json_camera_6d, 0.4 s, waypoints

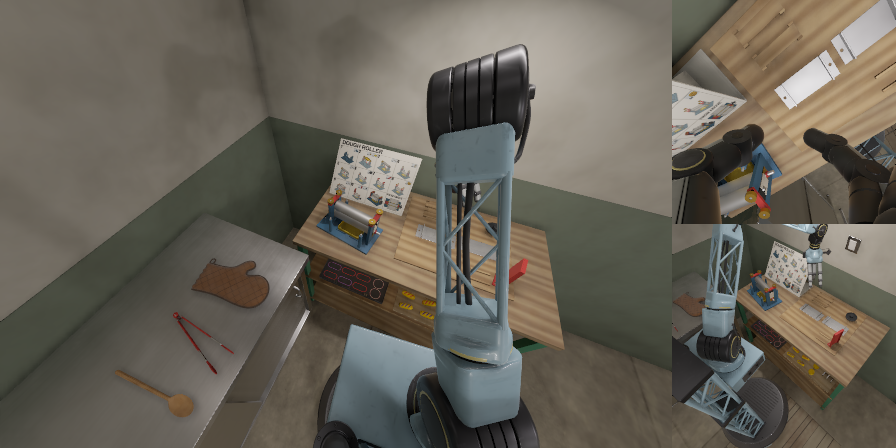R 441 -162 896, 0 61 79, 43 71 -55, 43, tips 0 -34 176, 30 125 157, 0 32 178, -30 125 157. Base. Head 17 52. Camera 1766, 1 -62 -79
{"arm": {"position": [0.441, -0.162, 0.896], "rotation": [0.903, -0.338, 0.265, 0.430, 0.713, -0.554], "gripper": 0.043, "thumb": [0.000, -0.034, 0.176], "index": [0.030, 0.125, 0.157], "middle": [0.000, 0.032, 0.178], "ring": [-0.030, 0.125, 0.157]}, "base": [0.000, 0.000, 0.000], "head": [0.289, 0.901]}

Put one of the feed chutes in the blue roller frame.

{"arm": {"position": [0.442, -0.161, 0.896], "rotation": [0.903, -0.339, 0.265, 0.430, 0.713, -0.554], "gripper": 0.098, "thumb": [0.000, -0.071, 0.182], "index": [0.030, 0.104, 0.172], "middle": [0.000, 0.062, 0.183], "ring": [-0.030, 0.105, 0.172]}, "base": [0.000, 0.000, 0.000], "head": [0.287, 0.901]}
